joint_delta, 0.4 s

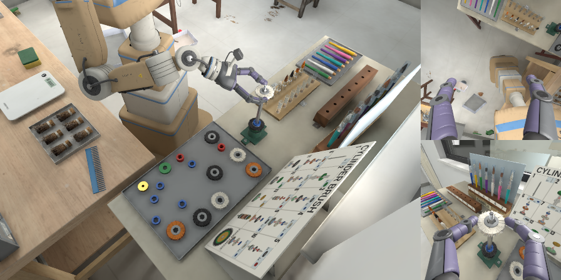R joints 16 26 -12 109 -27 -44 133, 560 -246 223, 88 24 -40, 27 -96 0, 48, tips 0 -32 146, 0 33 147. L joints 148 -1 -146 66 -78 73 -137, 421 214 479, 0 0 -100, 0 -100 0, 126, tips 0 75 146, 0 -74 147. Torso joints 574. Base. Camera 622 -822 804, -20 51 -83, 93 37 1

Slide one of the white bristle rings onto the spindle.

R448477453394638618375485t500510498i500487497 L500499498499500501499500 B500500500
